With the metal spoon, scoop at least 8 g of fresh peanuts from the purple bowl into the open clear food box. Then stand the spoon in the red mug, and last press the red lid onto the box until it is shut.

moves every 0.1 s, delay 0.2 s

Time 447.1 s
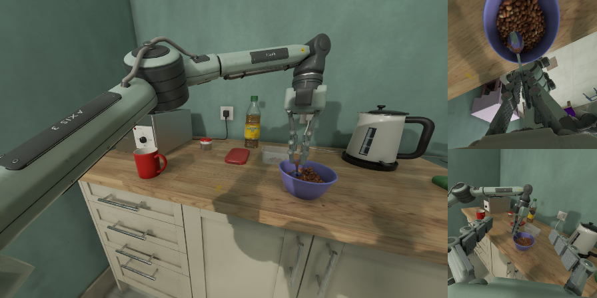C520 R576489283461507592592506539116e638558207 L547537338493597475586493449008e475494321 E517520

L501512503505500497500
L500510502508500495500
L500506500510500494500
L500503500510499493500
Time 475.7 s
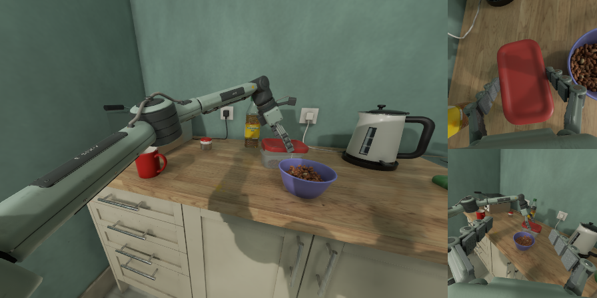C520 R576488283461507592592506539116e638558207 L561545393552584512503512401097e467514331 E517520

L499509500
L498507500
L496504500
L496501500
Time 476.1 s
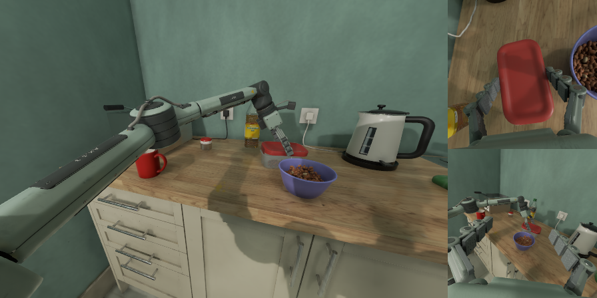C520 R576488283461507592592506539116e638558207 L561549393552584512503512401097e466516332 E517520

L496500500
L497500501
L498500503
L499500504
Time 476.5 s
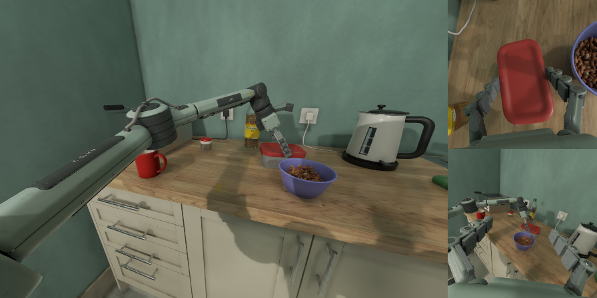C520 R576488283461507592592506539116e638558207 L559550393552584512503512401097e463516332 E517520

L499501504500500499500
L500502504500500498500
L499502503500500497500
L499503502498500496500
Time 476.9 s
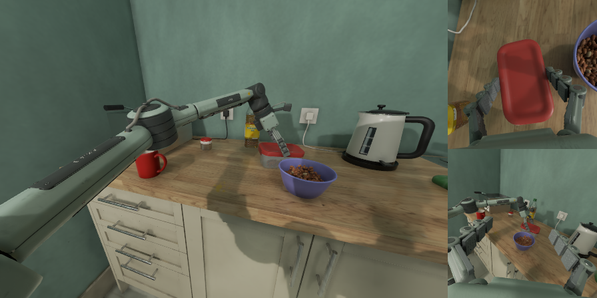C520 R576488283461507592592506539116e638558207 L558550395553584511503512401097e464517333 E517520

L499503502496500497500
L500504502494500498500
L501506501494500499500
L501508501495500500500
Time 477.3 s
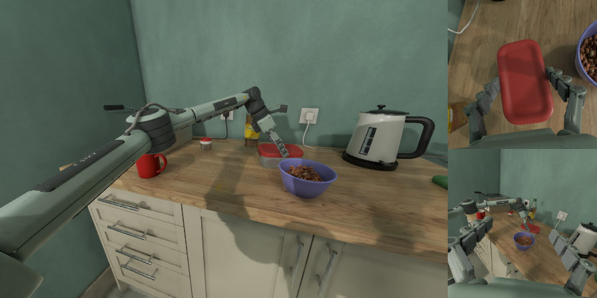C520 R576488283461507592592506539116e638558207 L558551396557582509503508400097e463519333 E517520

L501509500497500501500
L500511500
L500512500
L501513500
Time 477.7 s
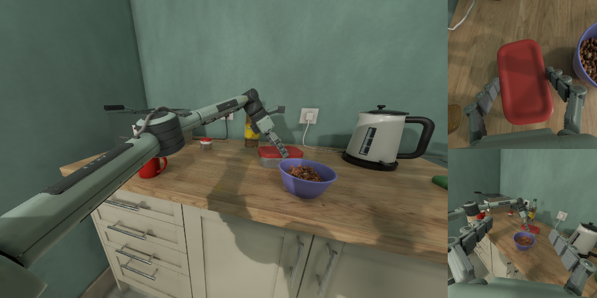C520 R576488283461507592592506539116e638558208 L558553397558582502503500400097e468520333 E517520

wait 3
L501511500
L501508500
L501503500
L501498500
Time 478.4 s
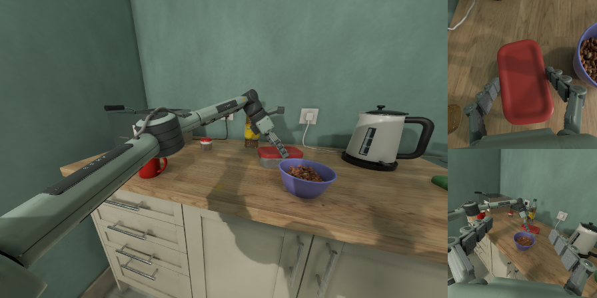C520 R576488283461507592592505539116e638558208 L558553397558581502503501400097e467521333 E517520

L501495500
L500493500500500500500
L500494500
hold
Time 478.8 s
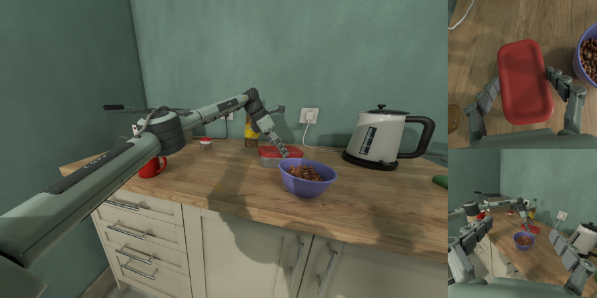C520 R576488283461507592592506539116e638558207 L558552396557582502503500400097e468520332 E517520

hold
hold
L499502500
L499504500
L500504500
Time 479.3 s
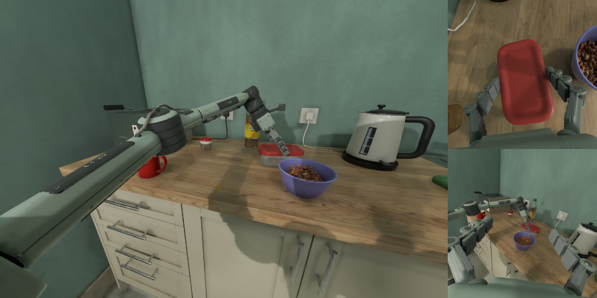C520 R576488283461507592592506539116e638558207 L558551396558582502503500400097e469519332 E517520

L500503500500500500519
L500502500
hold
hold
